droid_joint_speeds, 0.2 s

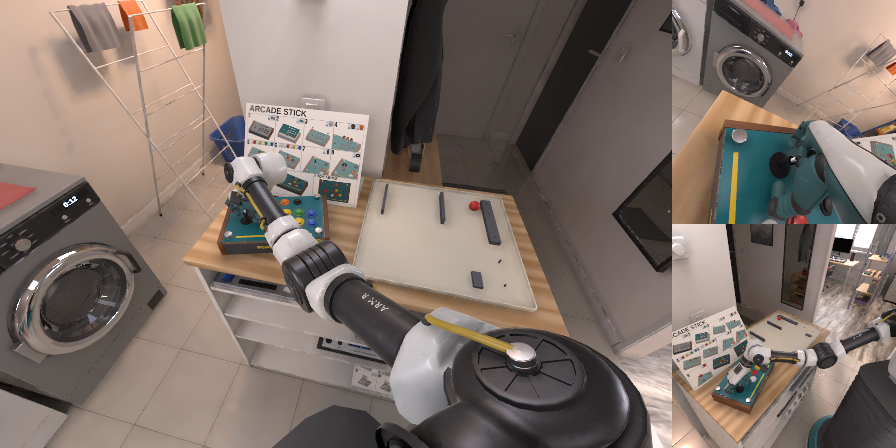R joints 57 4 49 19 -71 -27, 698 -223 61, 0 0 -100, 91 41 0, 32, tips 16 15 107, 16 79 108, 6 44 72, -10 40 64, -21 39 58. Torso joints 364. Base. Head -38 42. Camera 71 -55 611, 57 -45 -69, -61 -79 2

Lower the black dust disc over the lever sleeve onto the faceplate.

[0.03, 0.00, 0.18, -0.02, -0.19, 0.07, 0.67, 0.000, 0.000, 0.000, 0.000, 0.000, 0.000, 0.000, -0.001, 0.015, 0.000, 0.000, 0.000, -0.002, 0.002, 0.006, 0.000, 0.000, 0.000, 0.00, 0.00, 0.00]
